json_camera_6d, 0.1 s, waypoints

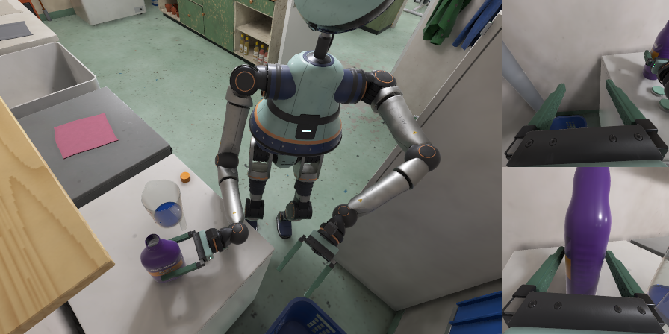R -251 270 702, -93 29 -24, -38 -73 57, 80. L 114 299 649, -68 69 -24, -72 -57 39, 80. Camera 829, 7 -63 -78
{"right": {"position": [-0.251, 0.270, 0.702], "rotation": [0.013, -0.614, -0.789, -0.378, -0.733, 0.565], "gripper": 0.080}, "left": {"position": [0.114, 0.299, 0.649], "rotation": [-0.134, -0.439, -0.888, -0.723, -0.570, 0.391], "gripper": 0.080}}

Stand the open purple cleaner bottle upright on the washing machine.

{"right": {"position": [-0.217, 0.257, 0.708], "rotation": [0.013, -0.617, -0.787, -0.377, -0.732, 0.567], "gripper": 0.080}, "left": {"position": [0.114, 0.298, 0.648], "rotation": [-0.136, -0.444, -0.886, -0.715, -0.575, 0.398], "gripper": 0.080}}
